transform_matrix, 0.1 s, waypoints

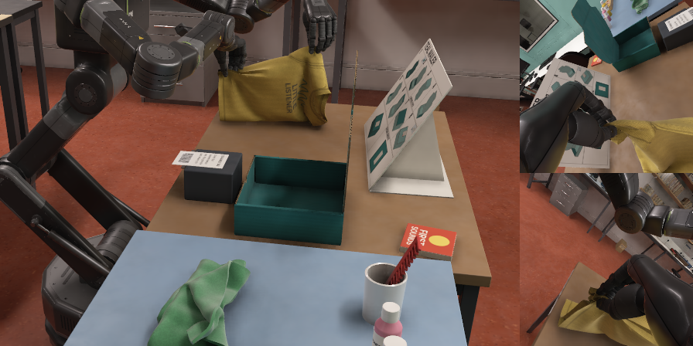R 322 33 926, 1 30 -96, 2 96 30, 0, tips 14 36 125, 22 51 126, 3 52 126, -12 48 122, -28 49 110. L 562 18 1006, 4 -9 -99, -37 92 -10, 1, tips 15 -35 125, 22 -51 126, 4 -51 126, -13 -47 121, -27 -49 109. Base. Camera 685 -1744 1468, -13 89 -43, 99 16 3
right matrix: -1.000 0.020 0.008 0.322 0.021 0.955 0.295 0.033 -0.002 0.295 -0.955 0.926; gripper: 0.000; thumb: 0.014 0.036 0.125; index: 0.022 0.051 0.126; middle: 0.003 0.052 0.126; ring: -0.012 0.048 0.122; little: -0.028 0.049 0.110
left matrix: -0.928 -0.369 0.044 0.562 -0.372 0.924 -0.090 0.018 -0.007 -0.100 -0.995 1.006; gripper: 0.001; thumb: 0.015 -0.035 0.125; index: 0.022 -0.051 0.126; middle: 0.004 -0.051 0.126; ring: -0.013 -0.047 0.121; little: -0.027 -0.049 0.109
base: 0.000 0.000 0.000

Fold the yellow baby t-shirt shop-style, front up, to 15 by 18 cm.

right matrix: -1.000 0.018 0.006 0.322 0.019 0.945 0.328 -0.001 0.000 0.328 -0.945 0.897; thumb: 0.016 0.052 0.120; index: 0.021 0.043 0.123; middle: 0.004 0.047 0.124
left matrix: -0.934 -0.356 0.031 0.563 -0.358 0.932 -0.059 -0.017 -0.008 -0.066 -0.998 0.976; thumb: 0.017 -0.051 0.120; index: 0.020 -0.043 0.123; middle: 0.004 -0.047 0.124; little: -0.028 -0.049 0.109
base: 0.000 0.001 0.000
